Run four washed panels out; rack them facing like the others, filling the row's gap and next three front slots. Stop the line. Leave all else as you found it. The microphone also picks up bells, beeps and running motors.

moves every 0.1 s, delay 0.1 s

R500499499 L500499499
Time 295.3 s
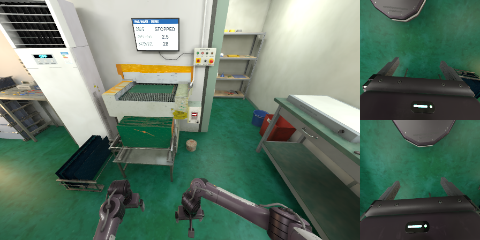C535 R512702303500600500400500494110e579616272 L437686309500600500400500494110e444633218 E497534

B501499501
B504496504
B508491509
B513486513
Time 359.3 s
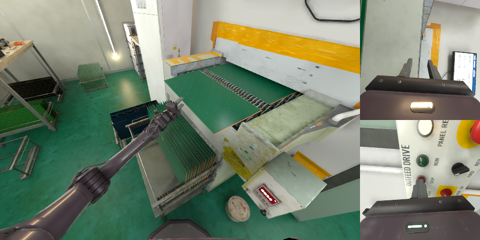C545 R701492319577495564513599492000e630553225 L505611402555495583495400497040e427606278 E498544

L513497518
L506498509
L500498502
L498499499
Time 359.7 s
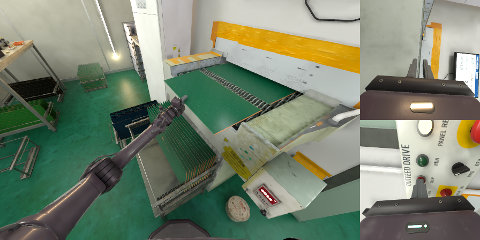C545 R701492319577495564513599492000e630553225 L510610409555495584495400497008e436602284 E498544

hold
hold
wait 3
L498497498
hold
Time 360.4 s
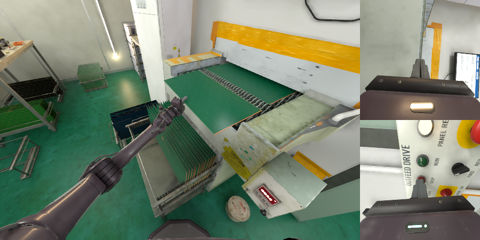C545 R701492319577495564513599492000e630553225 L510610409555495584495400497001e436602284 E498544

hold
hold
R478500491499499499500 L498496498502500497500
R458502488498497497530e497510484 L497493498503500495500
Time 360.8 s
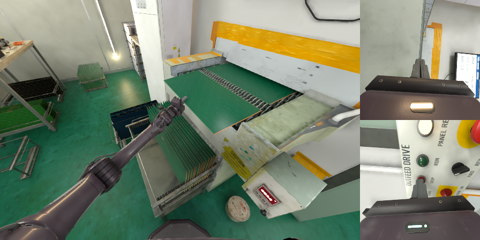C545 R700493318577495564514599491000e630553225 L510610409555495584495400497001e436602284 E498544

R449503500496494495500 L496487497505500492500
R448504517494491493500 L496482497506500489500
R449506526493490492500 L498483497507500487500
R449507527493490492500 L495484496508500486500
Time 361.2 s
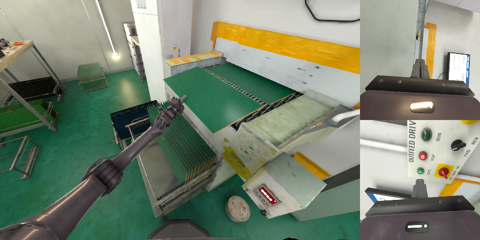C545 R678495322569493572524596486000e630556220 L509607409554485583485401492001e437603283 E498544

R448506525493490492500 L487487487508500486500
R448505524493490492500 L475491479507499485500
R447504524493490492500 L465495472507499485500
R447505525493490492500 L461498467508500486500
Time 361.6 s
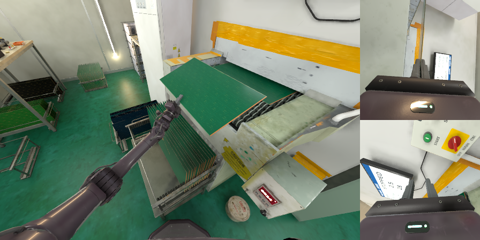C545 R656498334557494582538591481030e630555221 L501603402549467581467407482001e437608278 E498544

R448506526494490492500 L459500465508500487500
R449507525494490492500 L459501464507500487500
R449507525493490492500 L459501464507499486500
R448506524493490492500 L460501464507499486500
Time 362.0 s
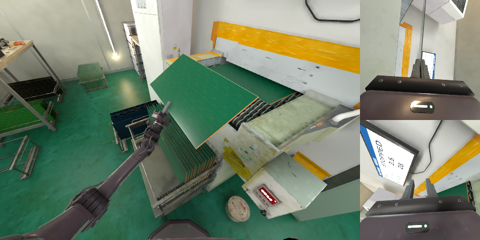C545 R633502346543496590551583479030e631552229 L484605387542452577451417474001e428617264 E498544

R448507524493490492500 L460502463508500486500
R448507524493490492500 L460502462508500486500
R447507523493489492500 L461503462508499485500
R447509521493488492500e493490529 L462503462508499485500
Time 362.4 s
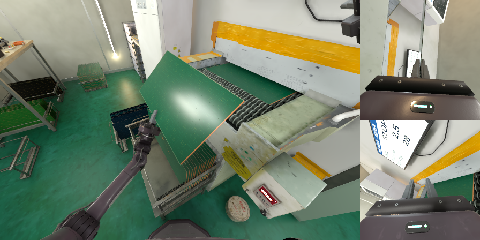C545 R611505357529502596564573479030e630548241 L466606371531437571437431466001e424622250 E498544

R447510520493488493500e492489527 L466503464507500486500
R446509518493487494500 L471502469506500488500
R444511517492486494500 L482501481504499492500
R444512515492485494500
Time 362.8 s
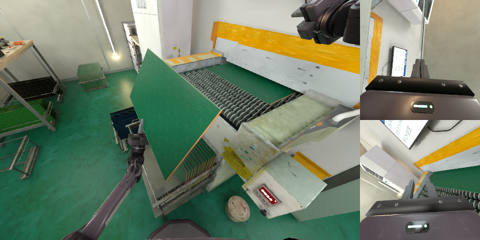C545 R587510367511511599575564485030e627544254 L453608357519425564426446459001e426626238 E498544

R444514513491484495500
R445514511491484496500
R446514508491484496500e485490523
R447514505492483496500
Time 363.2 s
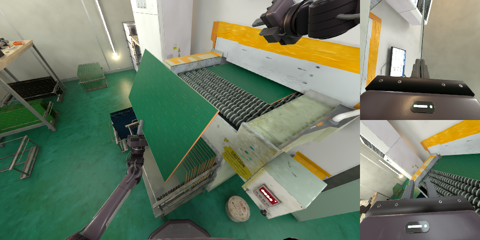C545 R563517373488524596582557495030e621540266 L452609356518425564426447459001e427626236 E498544

R448513504492483497500
R449514503491483498500
R449515503491483498500
R450515502491483497500
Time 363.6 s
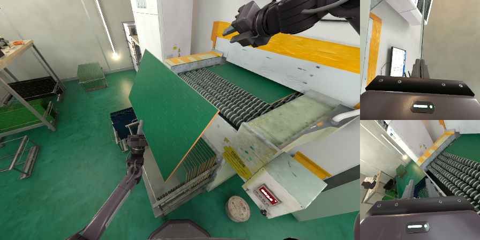C545 R540523376466538586584553510030e614537276 L453609356518426564426447459001e427626236 E498544

R450515502491484497500
R450514502491484498500
R451514502491483498500
R452514501492483498500
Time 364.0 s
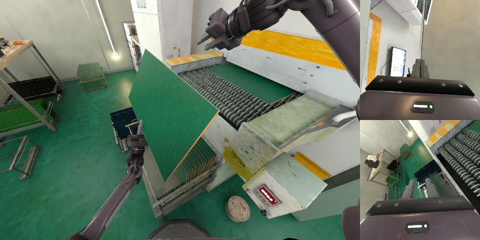C545 R518530377448551569582552523030e603534286 L453609356518426564426447459001e427626236 E498544

R452514501492484497500
R453514500491484497500
R459511500492486498500
R468509500495489499500
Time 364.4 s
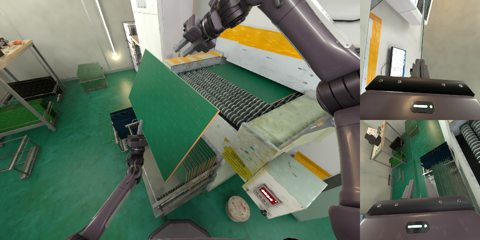C545 R497537378436561546577553536030e586530295 L453609356518426564426447459001e427626236 E498544

R483504499497494499500
R496500498499498500500
hold
hold
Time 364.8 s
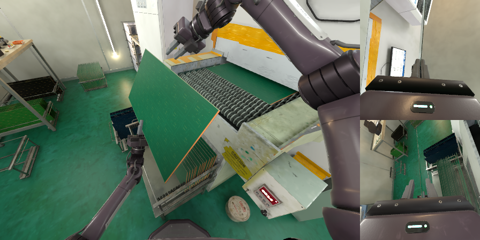C545 R491539379433563539574554540030e577528298 L453609356518426564426447459001e428626236 E498544

hold
R500499498
hold
R502499497 L501496499
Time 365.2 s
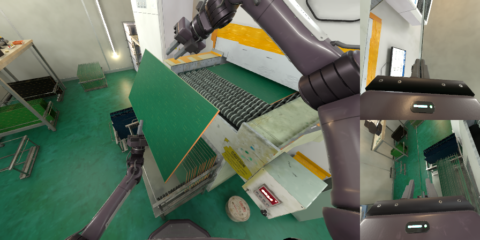C545 R491539379433563539574554540030e577528298 L453609356518426564426447459001e427626236 E498544

hold
R501500498
L500497499
hold
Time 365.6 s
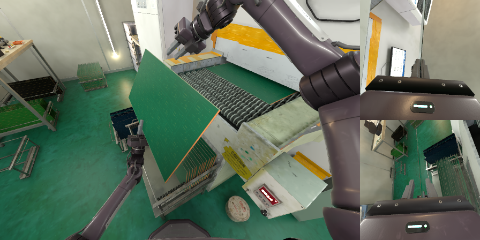C545 R491539379433563539574554540030e577528298 L453609356518426564426447459001e427626236 E498544

R497504497
R493512494
R490518492501499500500e505510502
R489520491
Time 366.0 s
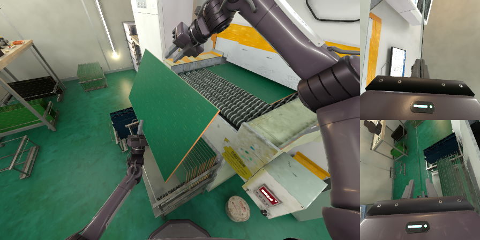C545 R489543377433563539574554540030e578530298 L453609356518426564426447459001e427626236 E498544

R490518492500500500470
R491515494
R494509495
hold
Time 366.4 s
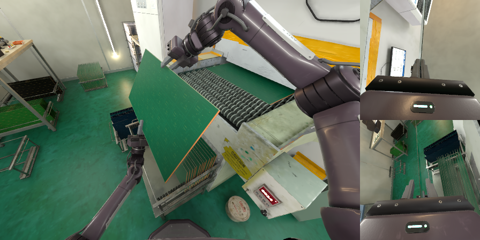C545 R485551375433563539574554541023e580534299 L453609356518426564426447459001e428626236 E498544

hold
R501499498
hold
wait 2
L500498499500501500529
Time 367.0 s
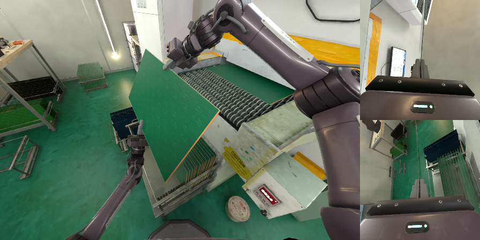C545 R484551375433563539574554541002e580535299 L453609356518426564426447459001e427626236 E498544

hold
hold
hold
hold
